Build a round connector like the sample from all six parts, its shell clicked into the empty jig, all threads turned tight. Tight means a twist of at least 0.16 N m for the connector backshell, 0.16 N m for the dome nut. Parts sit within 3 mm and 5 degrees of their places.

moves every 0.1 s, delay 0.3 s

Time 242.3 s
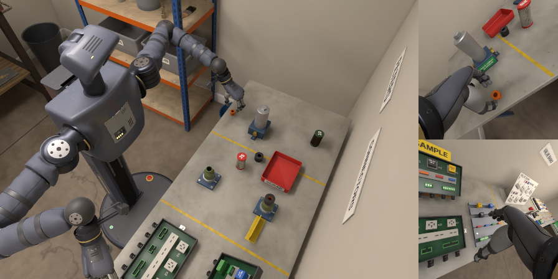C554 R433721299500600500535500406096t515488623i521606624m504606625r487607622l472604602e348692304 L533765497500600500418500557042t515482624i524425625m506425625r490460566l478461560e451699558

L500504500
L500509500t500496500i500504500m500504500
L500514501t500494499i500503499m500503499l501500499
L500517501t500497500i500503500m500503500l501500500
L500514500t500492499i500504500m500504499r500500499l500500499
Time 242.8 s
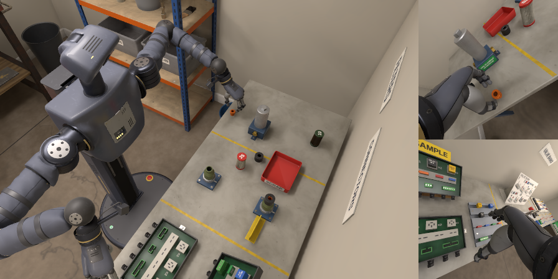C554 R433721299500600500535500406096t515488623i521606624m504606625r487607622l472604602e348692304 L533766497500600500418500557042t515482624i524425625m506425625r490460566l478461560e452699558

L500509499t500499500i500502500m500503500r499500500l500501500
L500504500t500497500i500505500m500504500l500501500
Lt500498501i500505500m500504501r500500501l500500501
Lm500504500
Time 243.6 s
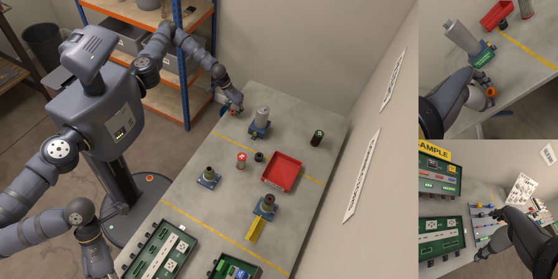C554 R433721299500600500535500406096t515488623i521606624m504606625r487607622l472604602e348692304 L533774497500600500418500557024t515473625i524434625m506434625r490460566l479461560e454699557

Lt501485496i499507498m500504497r500500497l501500497
Lt501484495
Lt502484495i499508498m500507497r500500497
Lt502484495i499509497m500508497r500500497l501500497
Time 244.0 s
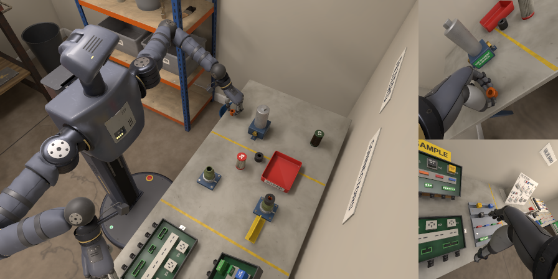C554 R433721299500600500535500406096t515488623i521606624m504606625r487607622l472604602e348692304 L533774497500600500418500557023t515474625i524435625m506437626r490460566l478461560e454699557

Lr500500497
Lt502484495i498510497r500500497
Lt502483495m499509497r500500497l500500498
L500499500t503482495l500500498
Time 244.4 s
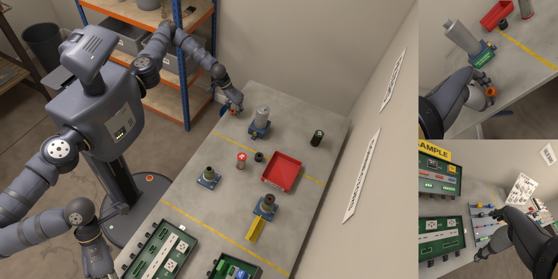C554 R433721299500600500535500406096t515488623i521606624m504606625r487607622l472604602e348692304 L533774497500600500418500557020t515470624i524436625m507436625r490460563l479461557e454699557

L500494500i498510497r500499497l500500498
L499487499t503481494l500499498
L499476498i498511497e492503501
L498465494500501500500t502480494r499499499e492503501
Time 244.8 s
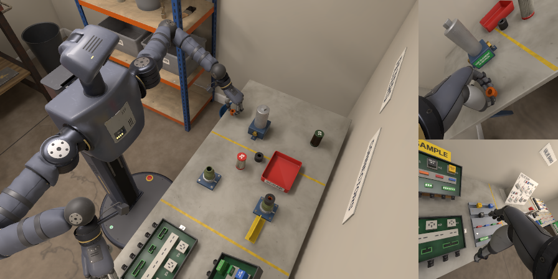C554 R433721299500600500535500406096t515488623i521606624m504606625r487607622l472604602e348692304 L533774497500600500418500557019t515471624i524436625m506437625r490460559l479461554e454699557

L496455485500502500500t502480493m500509496l500499499e497503500
L492453475500502500500t502479493r500499499
L489462463500502500500t502477492i498513496m500510496r500499499l500499499
L488475456500502500500r500498499
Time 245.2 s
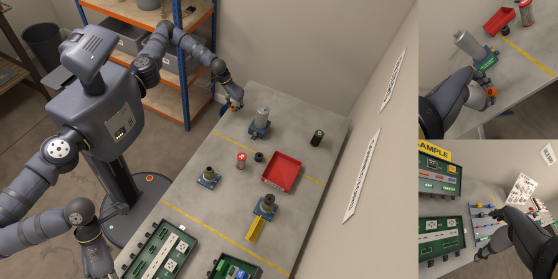C554 R433721299500600500535500406096t515488623i521606624m504606625r487607622l472604602e348692304 L533764496500600500418500557019t516471624i524436625m506437625r490459557l479460552e451699558

L489487455500502500500
L491495455500502500500
L491499451500502501500
L490500444500502501500
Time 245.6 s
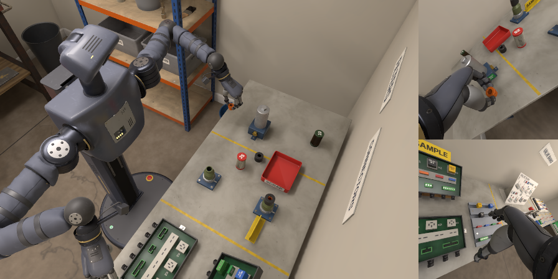C554 R433721299500600500535500406096t515488623i521606624m504606625r487607622l472604602e348692304 L528748482500600500420500559019t515470624i524436625m506437625r490458556l478459551e456699557

L488500440500503500500
L485499439499503500500
Re501500500 L483499440499502500500e558488456
L481499440499502500500e556486448
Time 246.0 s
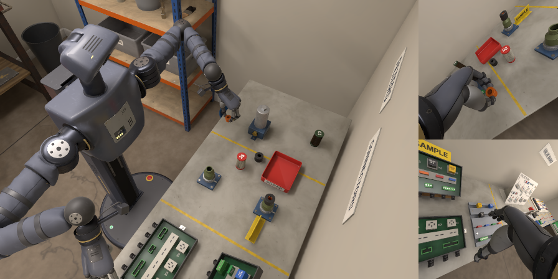C554 R433721299500600500535500406096t515488623i521606624m504606625r487607622l472604602e348692304 L524747461500600501421499562019t515470624i524436625m506437625r490457556l478459551e475695551

L480499441500502499500e552486441
Re500500500 L478499442500502500500
L477499447500502500500
L476501453499502500500
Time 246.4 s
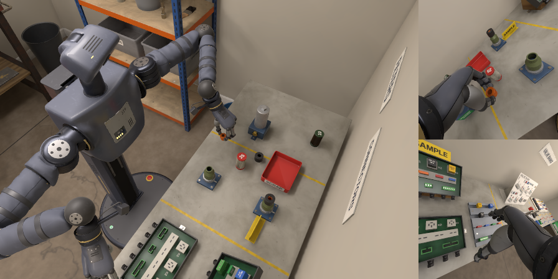C554 R433721299500600500535500406096t515488623i521606624m504606625r487607622l472604602e348692304 L517746435500600500424500565019t515470624i524436625m506437625r490457556l478459551e500690532

L479503462
L485503471500501500500
L492504481500501500500
L496505490
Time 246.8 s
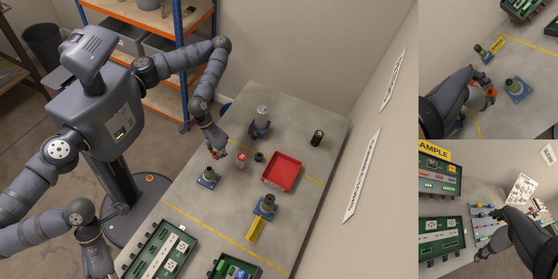C554 R434722299500600500535500406096t515488623i521606624m504606625r487607622l472604602e348692304 L507746412500600500426500567019t515470624i524436625m506437625r490457556l478459551e516686505

L498503496
hold
hold
hold
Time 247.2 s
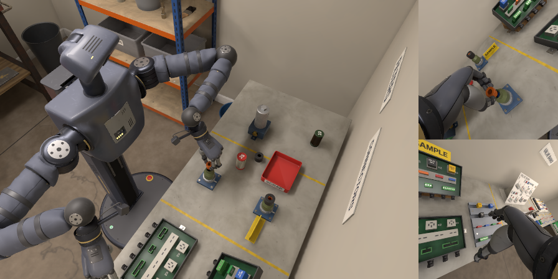C554 R433722299500600500535500406096t515488623i521606624m504606625r487607622l472604602e348692304 L503748403500600500426500568019t515470624i524436625m506437625r490457556l478459551e520687492

L500501500
L499502500
L498504500t504478493
L499505500
L500506500
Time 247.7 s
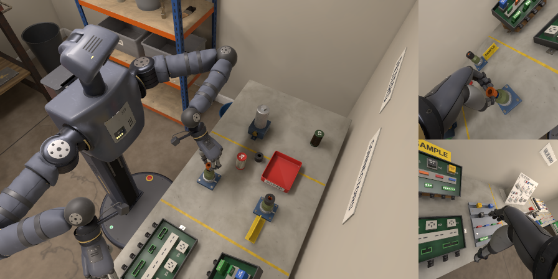C554 R433721299500600500535500406096t515488623i521606624m504606625r487607622l472604602e348692304 L503748403500600500427500568019t515470624i524436625m506437625r490457556l478459551e520687492

L500506500
L499506500
L499508500
L499509500
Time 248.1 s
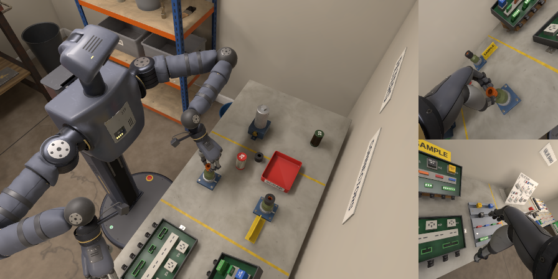C554 R433721299500600500535500406096t515488623i521606624m504606625r487607622l472604602e348692304 L502750403500600500427500568019t516471624i524436625m506437625r490457556l478459551e520688491

L500499499
hold
hold
hold
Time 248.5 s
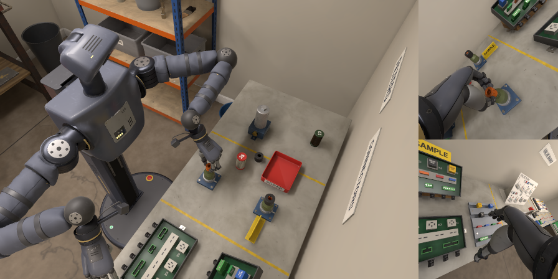C554 R433721299500600500535500406096t515488623i521606624m504606625r487607622l472604602e348692304 L503751403501600500426501568019t515471624i523437625m506437625r490457556l478459551e520689491

Lt502477492
hold
L499501500
L499503500
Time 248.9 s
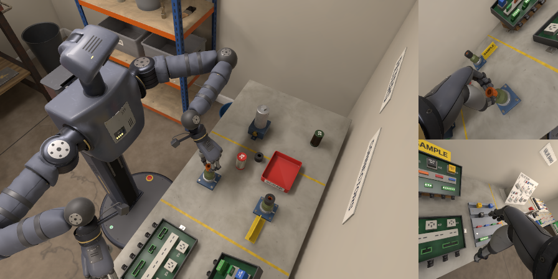C554 R433721299500600500535500406096t515488623i521606624m504606625r487607622l472604602e348692304 L503751403500600500426500568019t516471624i524437625m506437625r490457556l478459551e520689491

L499505500
L499506500
L499508500
L499510500
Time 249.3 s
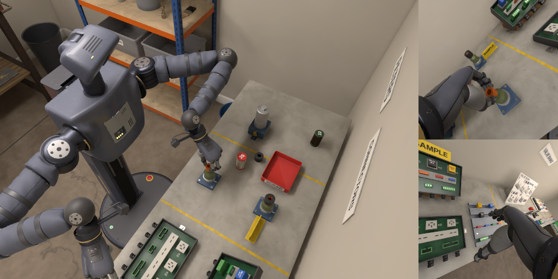C554 R433721299500600500535500406096t515488623i521606624m504606625r487607622l472604602e348692304 L502751403500600500427500568019t516471624i524437625m506437625r490457556l478459551e520689491

L500500499500500500500
L499499499
hold
hold
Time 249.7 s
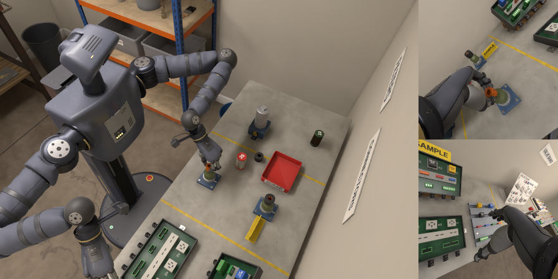C554 R433721299500600500535500406096t515488623i521606624m504606625r487607622l472604602e348692304 L503752403501600500426501568019t515471624i523437625m506437625r490457556l478459551e520690491

hold
hold
L499499500501500501500
L499497500
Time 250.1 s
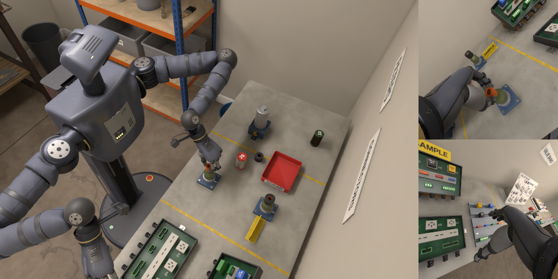C554 R433721299500600500535500406096t515488623i521606624m504606625r487607622l472604602e348692304 L502751402501600500426501568019t516471624i524437625m506437625r490457556l478459551e520690491

L500497500
hold
Lt501477492
hold
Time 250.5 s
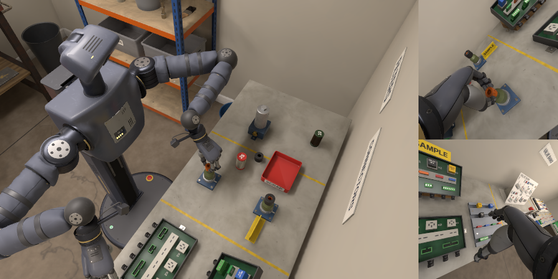C554 R433721299500600500535500406096t515488623i521606624m504606625r487607622l472604602e348692304 L502751403500600500426500568019t516471624i524437625m506437625r490457556l478459551e520689491

hold
L500500500501500498500
L501500501503500496500
L501500501503500496500
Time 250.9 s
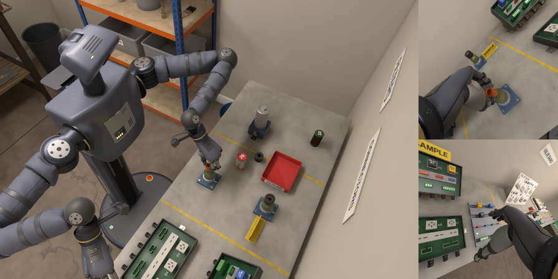C554 R433721299500600500535500406096t515488623i521606624m504606625r487607622l472604602e348692304 L502750403500600500426500568019t515471624i524437625m506437625r490457556l478459551e520689491

L501500500503500496500
L501501501502500497500
L501502501
L501502500
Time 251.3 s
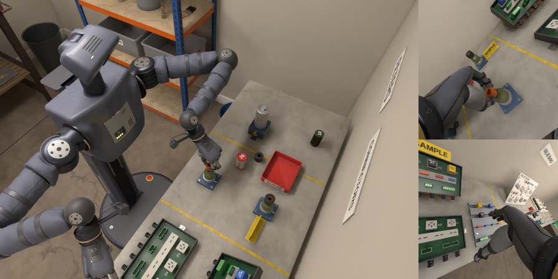C554 R433721299500600500535500406096t515488623i521606624m504606625r487607622l472604602e348692304 L503750403504600503426501568019t515471624i524437625m506437625r490457556l478459551e520688489

L500501499
L499501499
L498501499
L498501501
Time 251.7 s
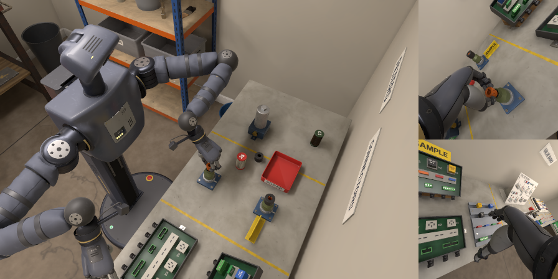C554 R433721299500600500535500406096t515488623i521606624m504606625r487607622l472604602e348692304 L503751403507600505426502568019t515471624i524437625m506437625r490457556l478459551e521688488

L499501502
L501501502
L502502501
L502503501
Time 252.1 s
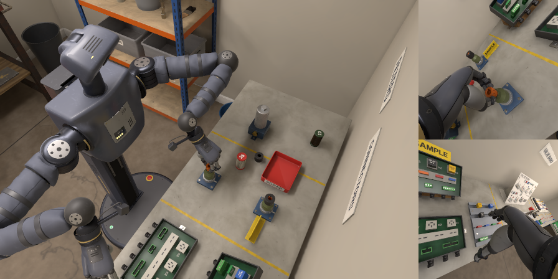C554 R433721299500600500535500406096t515488623i521606624m504606625r487607622l472604602e348692304 L503751403507600505426502568019t515471624i524437625m506437625r490457556l478459551e521689487

L501504500
L500505500
L500506500
L500506500
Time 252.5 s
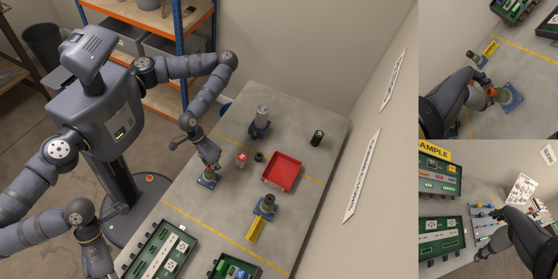C554 R433721299500600500535500406096t515488623i521606624m504606625r487607622l472604602e348692304 L503752403507600505426502568019t515471624i524437625m506437625r490457556l478459551e521689488

L500505500
L500503500
hold
hold
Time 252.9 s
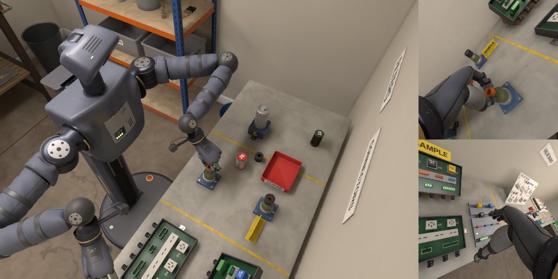C554 R433721299500600500535500406096t515488623i521606624m504606625r487607622l472604602e348692304 L503754403507600505426501568019t515471624i524437625m506437625r490457556l478459551e521691487

L501501501t502483495i499509497m500507497
L500500501t501494499i500503499m500503499
Lt500501500i500499500m500499500
Lt500502500i499498500m500498500
Lt500503500i499497500m500497500
Lt500504500i500496500m500496500
Lt500504500i500495500m500495500r500502504l500500503
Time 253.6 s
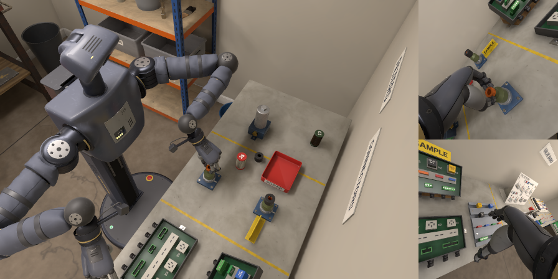C554 R433721299500600500535500406096t515488623i521606624m504606625r487607622l472604602e348692304 L503754403507600505426502568021t515472625i524436625m506436625r490457556l478459551e521691487

Lr500501504l500501503
L501499500t500503500i500496500m500496500r500502507l501502506
L501494500497500504500t500510500i500489500m500489500l500501504
L502487501495500507500t500510500r500500504l500500503
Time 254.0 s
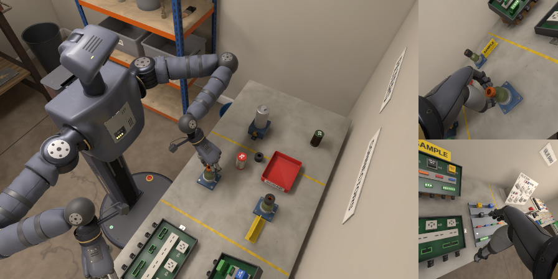C554 R433721299500600500535500406096t515488623i521606624m504606625r487607622l472604602e348692304 L503755403507600505426502568029t515476624i524432625m506432625r490457557l478459551e521691487

L504481503496501505500r500500502l500500502e496488519
L508479504r500500502
L519486509500503501500
L532495515500505500500l501500501
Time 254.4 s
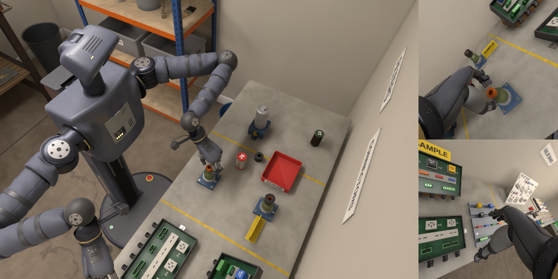C554 R433721299500600500535500406096t515488623i521606624m504606625r487607622l472604602e348692304 L503752403502600502426500568047t515484625i524422625m506422625r490459563l478460557e520690491

L544502521500508500500r500500501
L552506526500510500500
L555508527500512500500l500501501
L555508526500513500500e486501528
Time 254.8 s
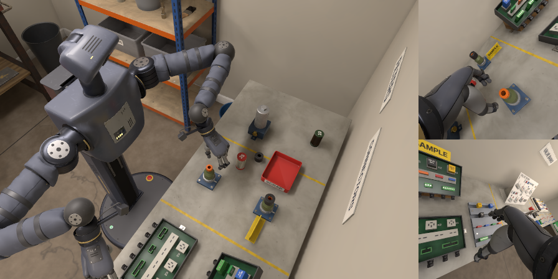C554 R433722299500600500535500406096t515488623i521606624m504606625r487607622l472604602e348692304 L511746407500600500430500571053t515487624i524419625m506420625r490459565l478460558e517687502

L554509525500514500500
L554511525500513499500
L549517524500512499500
L543521521500510499500
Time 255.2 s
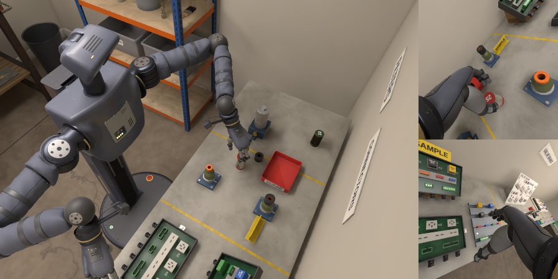C554 R434721299500600500535500406096t515488623i521606624m504606625r487607622l472604602e348692304 L534749418499600500442499582053t515487624i524419625m506419625r490459566l479461560e511689517

L530525514500508499500
L518526508500505500500
L508520504500503500500
L502512501500502499500
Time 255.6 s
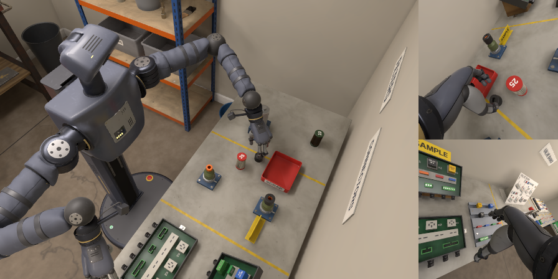C554 R434721299500600500535500406096t515488623i521606624m504606625r487607622l472604602e348692304 L555756427500600500457500590053t515487624i524419625m506419625r490459566l479461560e510692519

L500506500
hold
hold
hold
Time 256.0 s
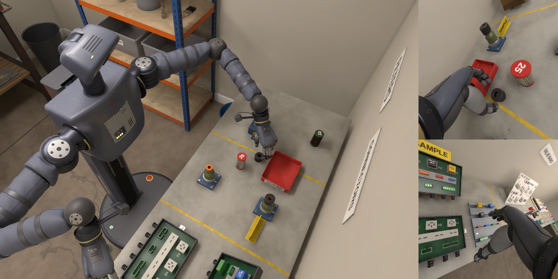C554 R434721299500600500535500406096t515488623i521606624m504606625r487607622l472604602e348692304 L560764429500600500462500593053t515487624i524419625m506419625r490459566l479461560e511695517

L499504500
L499510500t500496500i500504500m500504500
L499517500t500494500i500503500m500502500e503503495
L500521500t500497500i500503500m500502500
L500517500t500493499i500503500m500503500l500499499
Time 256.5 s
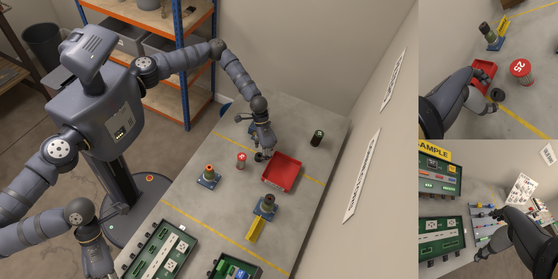C554 R433721299500600500535500406096t515488623i521606624m504606625r487607622l472604602e348692304 L560765430500600500462500593053t515487624i524419625m506419625r490459566l479461560e511696517

L499512500t501486498i499507499m500507499r500500497l501500497
Lt500496500i500505500m500504500r500501500l501500500
Lt500498500i500504500m500504500l500500501
Lt500499500i500501500m500501500r500500501
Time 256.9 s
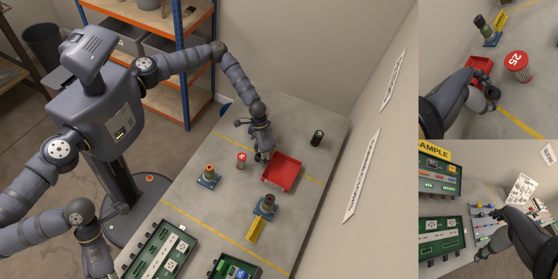C554 R434721299500600500535500406096t515488623i521606624m504606625r487607622l472604602e348692304 L560773430500600500462500593045t515483624i524423625m506422625r490459566l479461560e512698515

Lt501488497i500504499m500505499r500499498l500499499
Lt502479494i499508498m500508497r500500497l501500497
Lt502479494i499510498m500509497r500500497l501500497
Lt501479494i499512498m500511497r500500497l501500497
